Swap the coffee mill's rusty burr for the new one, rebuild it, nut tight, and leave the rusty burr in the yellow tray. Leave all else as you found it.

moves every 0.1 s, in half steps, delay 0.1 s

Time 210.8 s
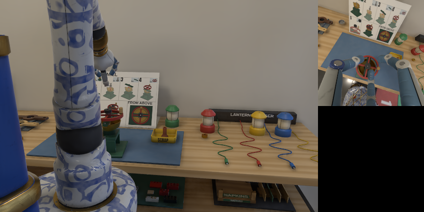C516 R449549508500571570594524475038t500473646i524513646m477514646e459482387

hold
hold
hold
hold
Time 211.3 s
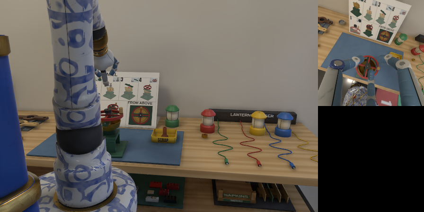C516 R449549508500571570594524475038t500473646i524513646m477514646e459482387

done
